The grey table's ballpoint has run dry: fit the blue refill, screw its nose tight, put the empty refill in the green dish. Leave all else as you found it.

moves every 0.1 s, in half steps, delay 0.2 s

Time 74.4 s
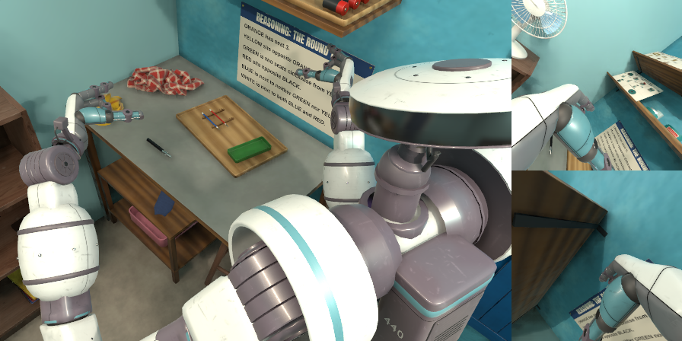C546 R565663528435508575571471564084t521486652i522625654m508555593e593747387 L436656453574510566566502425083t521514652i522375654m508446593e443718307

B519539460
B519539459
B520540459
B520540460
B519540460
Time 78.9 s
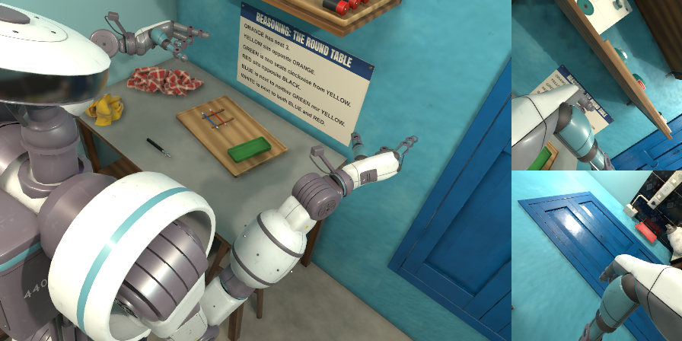C546 R597663440539508592589471465084t521486652i522625654m508555593e484747351 L473657522592509463462502407083t521514652i522375654m508446593e346718450

B499503496
B498504494
B498504493
B498505492
B498506491
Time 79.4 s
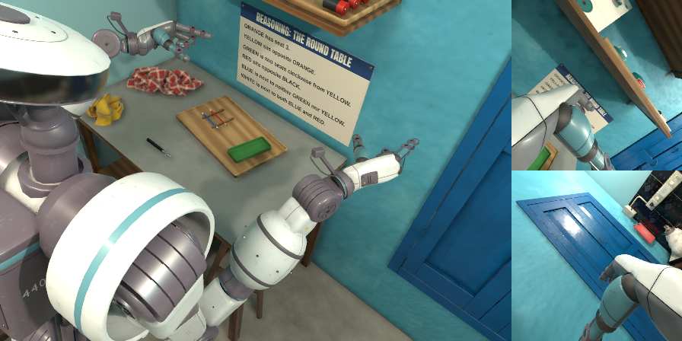C546 R598663438540508591589471464084t521486652i522625654m508555593e483747351 L474657522592510462462501408083t521514652i522375654m508446593e346718451

B498507490
B498507489
B497508488
B497508487
B496509486
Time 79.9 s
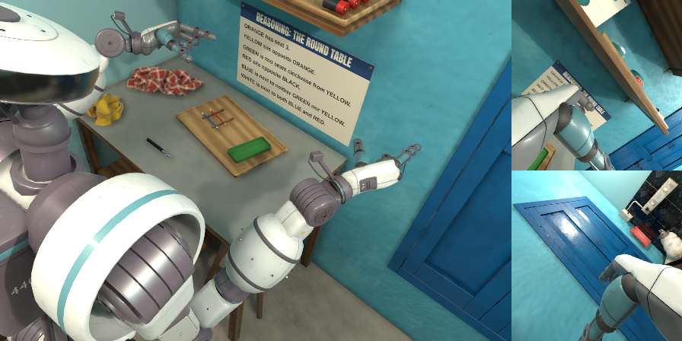C546 R597663433543508590587471461084t521486652i522625654m508555593e480747350 L477657521590510458458501409083t521514652i522375654m508446593e346718455

B496509486
B496510485
B497510484
B497510484
B496510484
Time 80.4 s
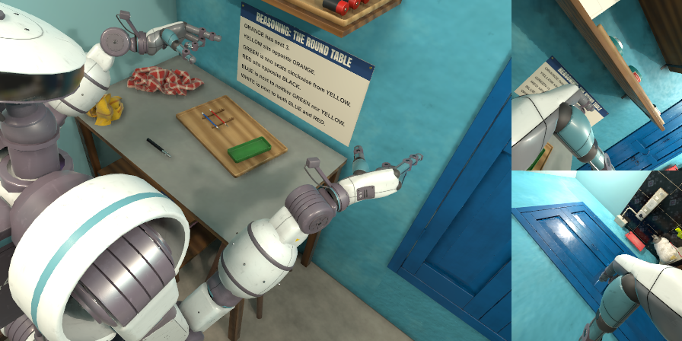C546 R596663425548508588585471456084t521486652i522625654m508555593e475747349 L481657519588510454453502412083t521514652i522375654m508446593e346718460

B496511484
B496511483
B496510484
B496510484
B497510485
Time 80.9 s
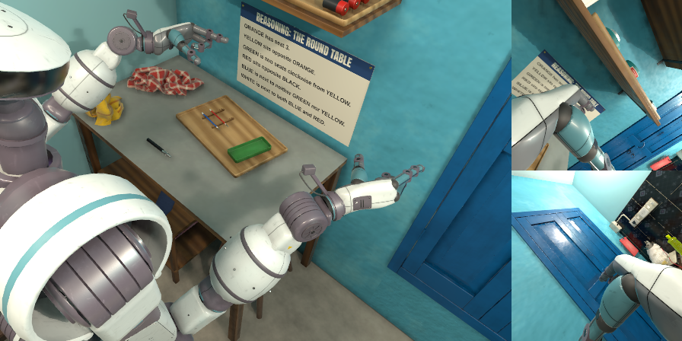C546 R595663417553508584582471451084t521486652i522625654m508555593e469747348 L485657518585510449448502415083t521514652i522375654m508446593e348718467

B497510485
B497509486
B497509486
B497508487
B497507488
